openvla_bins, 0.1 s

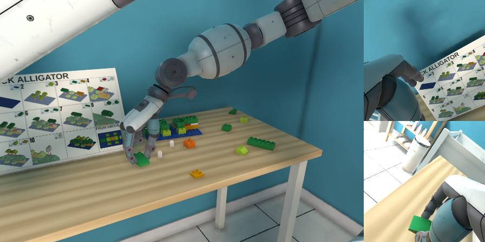R -119 98 788, -4 94 34, -78 18 -60, 12, tips 21 36 153, 24 81 154, 9 55 79. L -413 -191 647, -1 93 37, 53 32 -78, 119, tips 21 14 152, 30 -130 154, 6 -130 154. Base. Camera 1199, 1 -93 -37

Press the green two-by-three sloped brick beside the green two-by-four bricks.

128 123 136 128 143 132 0 128 128 128 128 128 128 128 128 128 128 128 128 128 128 128 255 128 128 128 128 128 128 128 128 128 128 128 128
